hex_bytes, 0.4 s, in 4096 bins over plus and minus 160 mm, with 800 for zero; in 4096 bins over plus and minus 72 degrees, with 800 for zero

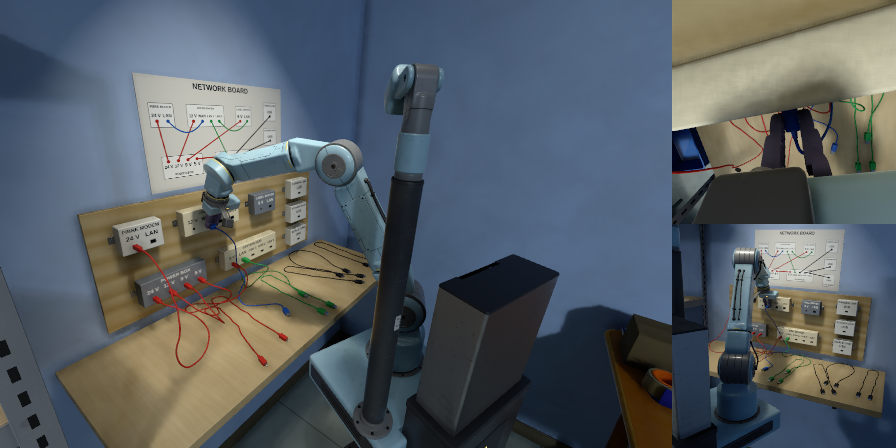R -363 352 865, -36 90 24, 57 1 82, 15. Base. Camera 1496, 2 36 93, 100 -6 0

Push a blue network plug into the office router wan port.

85D7FF829800800800FFF800800800
